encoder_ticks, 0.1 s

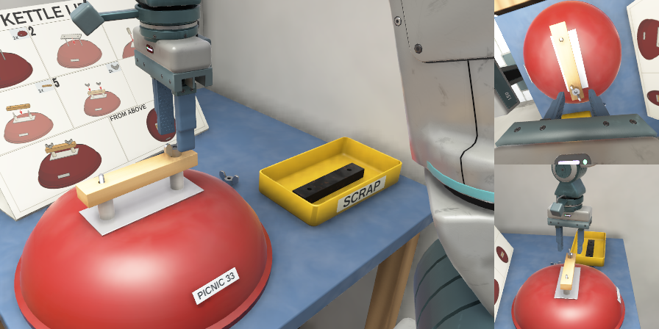R joints -31 15 -44 115 13 55 80, 471 -57 166, -1 0 -100, 98 -19 -1, 46. Torso joints 451. Base. Camera 50 234 408, 62 -61 -49, -70 -72 2
1700,2220,1543,3356,2196,2675,2962,46,451,0,0,2048

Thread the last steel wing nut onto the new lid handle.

1726,2208,1558,3325,2177,2710,2858,46,451,0,0,2048
